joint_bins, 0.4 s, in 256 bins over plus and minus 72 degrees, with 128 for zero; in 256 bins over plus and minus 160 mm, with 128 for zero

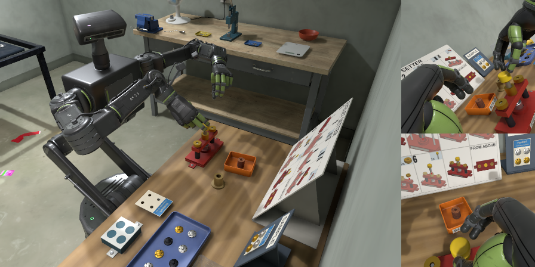R joints 104 31 -80 115 61 -87 129, 498 -11 146, 28 55 -78, 86 -50 -5, 33, tips 15 25 124, 24 73 125, 6 72 125, -10 43 56, -22 42 51. L joints 91 74 -73 116 119 -35 -9, 462 164 162, 23 -56 -80, -59 57 -57, 60, tips 15 -10 124, 24 -84 125, 7 -84 125, -10 -40 66, -21 -39 59. Torso joints 229. Base. Camera 970 -806 761, -42 70 -59, 86 51 0

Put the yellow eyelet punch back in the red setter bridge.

129 154 139 137 144 138 100 158 128 118 128 128 137 128 129 137 128 128 126 135 127 127 131 128 135 133 129 136 122 123 160 128 128 128 128 128 128 128 128 128 128 128 128 128 128 128 128 128 128 128
